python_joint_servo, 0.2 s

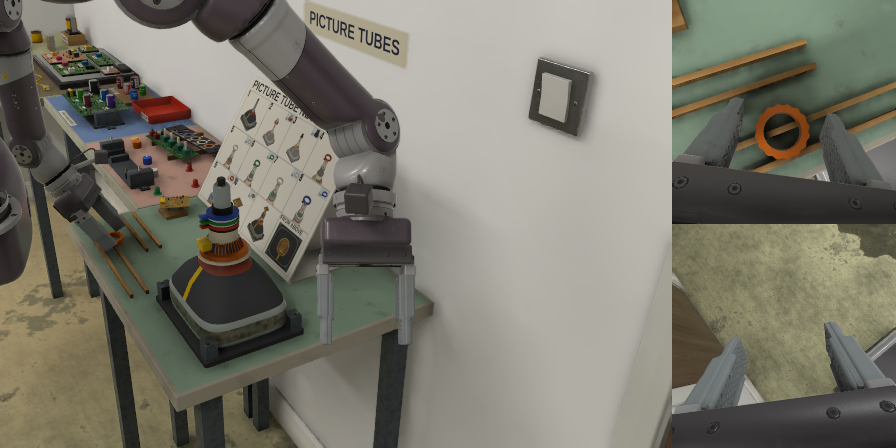R joints 17 21 65 50 139 -61 129, 404 -427 248, -31 -51 -81, -86 51 1, 74. L joints 50 45 74 57 94 36 6, 353 337 29, 50 -31 -81, -52 -86 1, 73. Torso joints 813. Base. Camera 33 -895 690, 51 73 -46, 83 -56 3
right.servo_j([0.296, 0.372, 1.131, 0.875, 2.429, -1.069, 2.256])
right.gripper.move(0.074)
left.servo_j([0.877, 0.790, 1.300, 0.999, 1.634, 0.622, 0.107])
left.gripper.move(0.073)
torso.move(0.813)
base.move(0.000, 0.000, 0.000)

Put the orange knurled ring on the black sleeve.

left.servo_j([0.876, 0.789, 1.300, 1.001, 1.633, 0.621, 0.108])
left.gripper.move(0.037)
